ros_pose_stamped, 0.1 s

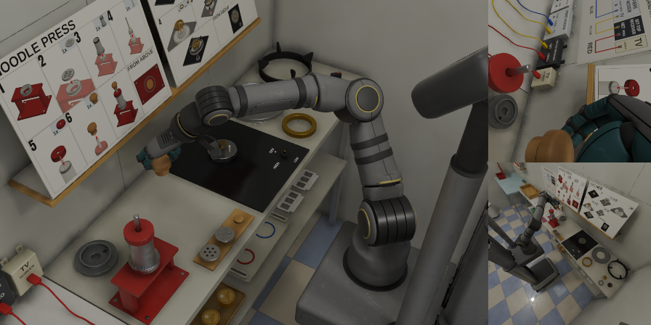R 534 158 338, 36 -28 -89, 61 80 0, 36, tips 14 13 105, 19 62 105, 4 60 105. Base. Camera -77 853 1186, 36 -63 -69, -87 -50 0
pose: {position: {x: 0.5340, y: 0.1584, z: 0.3377}, orientation: {x: 0.310, y: 0.922, z: -0.077, w: 0.220}}
gripper: {position: 0.0358}
thumb: {thumb_x: 0.0145, thumb_y: 0.0127, thumb_z: 0.1045}
index: {index_x: 0.0190, index_y: 0.0618, index_z: 0.1052}
middle: {middle_x: 0.0040, middle_y: 0.0605, middle_z: 0.1053}
base: {forward: 0.0000, left: 0.0000, turn_left: 0.000}

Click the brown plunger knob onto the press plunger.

pose: {position: {x: 0.5348, y: 0.1585, z: 0.3374}, orientation: {x: 0.310, y: 0.922, z: -0.076, w: 0.220}}
gripper: {position: 0.0209}
thumb: {thumb_x: 0.0177, thumb_y: 0.0460, thumb_z: 0.0944}
index: {index_x: 0.0173, index_y: 0.0400, index_z: 0.0983}
middle: {middle_x: 0.0037, middle_y: 0.0491, middle_z: 0.1014}
base: {forward: -0.0068, left: 0.0461, turn_left: 0.000}
